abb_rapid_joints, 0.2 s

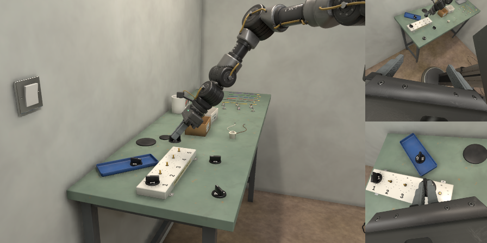R joints 0 86 -54 88 3 -14 -76, 397 -703 108, 60 -22 -77, -36 -93 -1, 8. L joints 91 42 -64 133 -60 16 -80, 392 64 485, -5 -73 -68, -100 6 1, 110. Torso joints 937. Camera 904 348 554, -43 -84 -32, -89 45 0
T_ROB_R: MoveAbsJ [0.0,85.5,-54.0,88.1,2.6,-14.5,-76.2], vmax, fine, tool0;
T_ROB_R: g_MoveTo 8.4;
T_ROB_L: MoveAbsJ [90.7,41.9,-64.0,132.6,-60.1,16.5,-79.7], vmax, fine, tool0;
T_ROB_L: g_MoveTo 110.0;
Set_torso [937.1];

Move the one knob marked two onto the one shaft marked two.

T_ROB_R: MoveAbsJ [3.9,83.0,-50.9,92.6,-6.0,-27.4,-68.9], vmax, fine, tool0;
T_ROB_R: g_MoveTo 0.2;
